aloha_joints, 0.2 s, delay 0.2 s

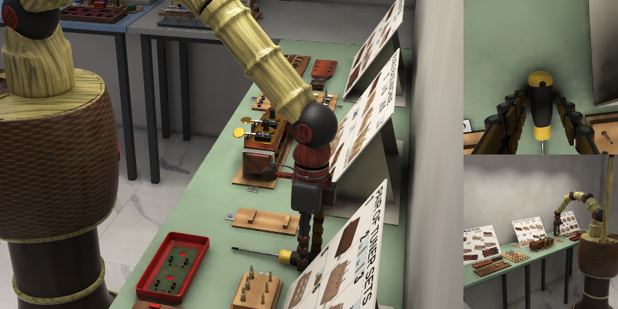R joints 45 51 24 56 0 48 -15, 557 -531 29, 0 -1 -100, -50 -87 0, 46. Torso joints 264. Camera 243 -1487 779, 15 87 -47, 98 -17 0
[0.789, 0.892, 0.425, 0.971, -0.002, 0.843, -0.269, 0.35, 0.264]

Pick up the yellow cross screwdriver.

[0.789, 0.897, 0.424, 0.967, -0.002, 0.843, -0.269, 0.20, 0.264]
